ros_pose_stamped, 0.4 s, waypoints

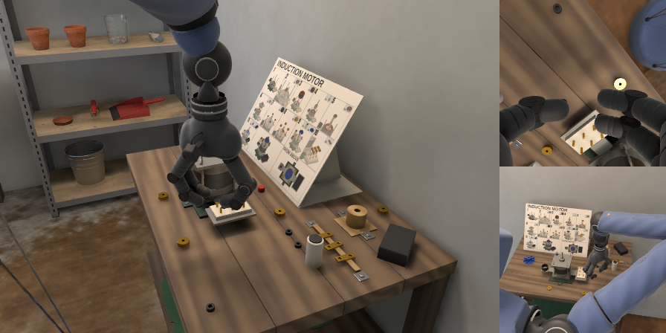R 615 -266 129, 0 0 -100, -76 65 1, 28, tips 0 -26 158, 15 25 160, -15 24 160. Base. Camera 481 -881 542, 28 84 -47, 95 -31 0
pose: {position: {x: 0.6148, y: -0.2660, z: 0.1288}, orientation: {x: 0.419, y: -0.908, z: -0.002, w: 0.001}}
gripper: {position: 0.0282}
thumb: {thumb_x: 0.0000, thumb_y: -0.0263, thumb_z: 0.1583}
index: {index_x: 0.0152, index_y: 0.0247, index_z: 0.1603}
middle: {middle_x: -0.0152, middle_y: 0.0241, middle_z: 0.1597}
base: {forward: 0.0000, left: 0.0000, turn_left: 0.000}

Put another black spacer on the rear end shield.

pose: {position: {x: 0.5729, y: -0.3893, z: 0.0424}, orientation: {x: 0.419, y: -0.908, z: 0.001, w: 0.003}}
gripper: {position: 0.0286}
thumb: {thumb_x: 0.0000, thumb_y: -0.0262, thumb_z: 0.1583}
index: {index_x: 0.0152, index_y: 0.0248, index_z: 0.1602}
middle: {middle_x: -0.0152, middle_y: 0.0235, middle_z: 0.1596}
